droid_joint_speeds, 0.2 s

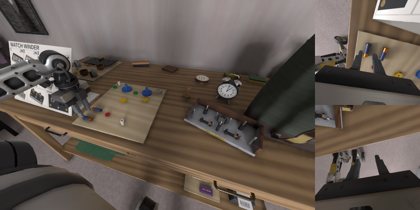R joints 129 73 -109 124 110 -99 42, 329 -291 946, 0 0 -100, 16 -99 0, 44. L joints 122 107 -115 117 -95 100 -67, 279 474 837, 0 0 -100, 98 18 0, 29. Torso joints 290. Base. Head 27 41. Camera 115 38 1171, 67 34 -66, 45 -89 0

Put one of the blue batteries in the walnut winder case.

[0.00, 0.00, 0.00, 0.00, 0.00, 0.00, 0.00, 0.60, -0.02, 0.01, -0.02, 0.00, -0.02, -0.03, -0.01, 0.74, 0.000, 0.000, 0.000, 0.00, 0.00, 0.00]
